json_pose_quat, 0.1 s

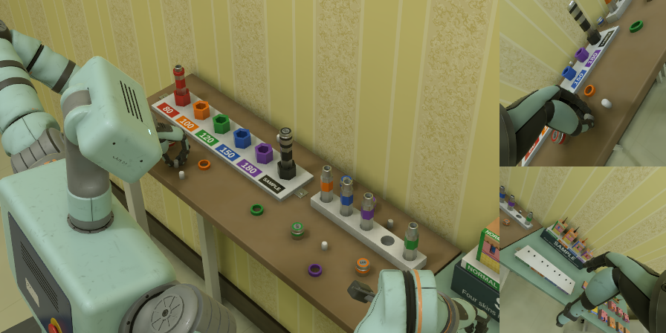R 317 -471 329, 0 0 -100, 100 0 0, 81, tips 13 -10 103, 18 89 104, 3 90 105. L 373 374 18, 0 0 -100, -99 12 0, 7, tips 13 -31 104, 20 -51 105, 5 -50 105. Base. Camera -212 -875 1237, 39 63 -67, 82 -57 -5
{"right": {"position": [0.317, -0.471, 0.329], "rotation": [0.001, -0.707, -0.708, 0.000], "gripper": 0.081, "thumb": [0.013, -0.010, 0.103], "index": [0.018, 0.089, 0.104], "middle": [0.003, 0.090, 0.105]}, "left": {"position": [0.373, 0.374, 0.018], "rotation": [0.001, -0.662, 0.749, 0.000], "gripper": 0.007, "thumb": [0.013, -0.031, 0.104], "index": [0.020, -0.051, 0.105], "middle": [0.005, -0.050, 0.105]}, "base": [0.000, 0.000, 0.000]}

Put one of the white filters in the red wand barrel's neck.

{"right": {"rotation": [0.002, -0.707, -0.708, 0.000]}, "left": {"gripper": 0.000, "thumb": [0.013, -0.034, 0.103], "index": [0.020, -0.048, 0.105], "middle": [0.005, -0.048, 0.105]}}
